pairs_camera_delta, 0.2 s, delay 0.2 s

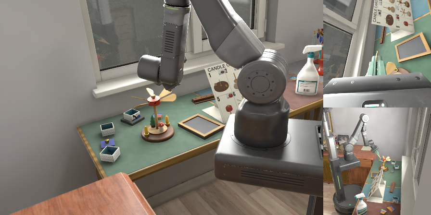R 46 -112 1099, 35 4 94, 52 83 -23, 2. Base. Camera 645, -9 -90 -43

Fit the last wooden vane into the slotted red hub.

position x=-27 y=+43 z=-43 rotation rx=+8.0 ry=-12.2 rz=-10.0 grip=-2 | base forward=+0 left=+0 turn_left=+0.0
